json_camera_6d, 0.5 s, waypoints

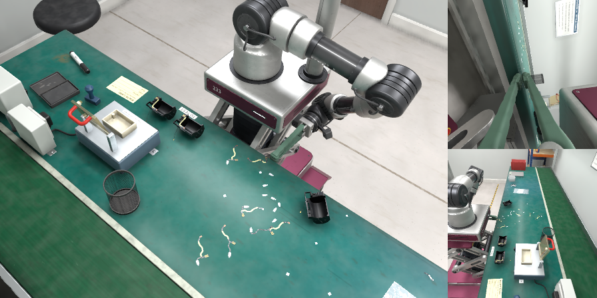R 158 21 1245, -68 61 -40, -3 -57 -82, 0. Camera 982, 2 -63 -78
{"arm": {"position": [0.158, 0.021, 1.245], "rotation": [0.731, 0.549, -0.405, -0.027, -0.570, -0.821], "gripper": 0.000}}

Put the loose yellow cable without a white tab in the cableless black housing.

{"arm": {"position": [0.159, 0.017, 1.239], "rotation": [0.713, 0.564, -0.417, -0.029, -0.570, -0.821], "gripper": 0.000}}
